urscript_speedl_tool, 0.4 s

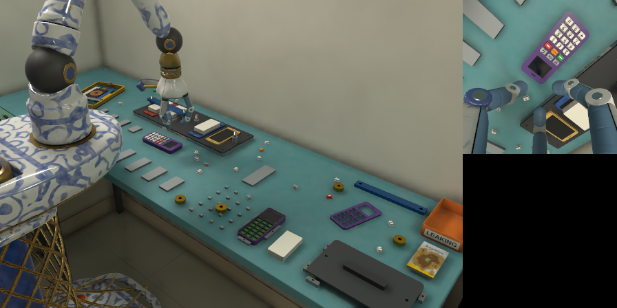R -163 616 1228, 0 100 3, 45 -2 89, 38, tips 0 -27 146, 23 13 146, -24 14 146. Base. Camera 1516, 1 51 86, 100 -2 0

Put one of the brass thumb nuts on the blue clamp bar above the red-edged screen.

speedl(in_tool([-0.162, -0.171, -0.002, 0.01, 0.00, -0.22]), a=5)
rq_move(187)
set_thumb([0.000, 0.000, 0.000])
set_index([0.000, 0.000, 0.000])
set_middle([0.000, 0.000, 0.000])
set_base([0.000, 0.000, 0.000])
